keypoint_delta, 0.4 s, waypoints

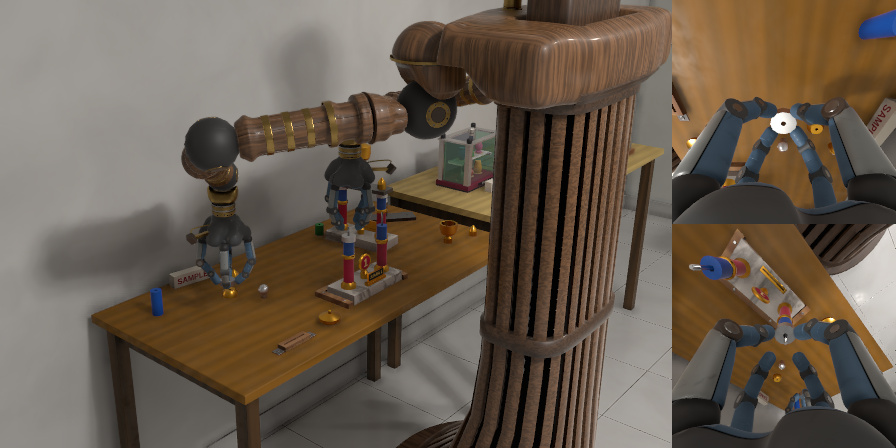R 30 770 2035, -1 100 0, -66 -1 -75, 44, tips 0 -32 179, 32 0 179, 0 32 179, -32 0 179. L -290 890 1934, -1 100 0, -100 -1 -7, 35, tips 0 26 179, 27 0 179, 0 -28 178, -27 0 178. Base. Camera 1713, 0 36 93, 100 1 0

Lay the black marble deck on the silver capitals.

R545474538488501486513501514t500512498i488500497m500487497r513500497 L565460534516501501486500498t500498499i496500498m500504499r504500499 B500500500
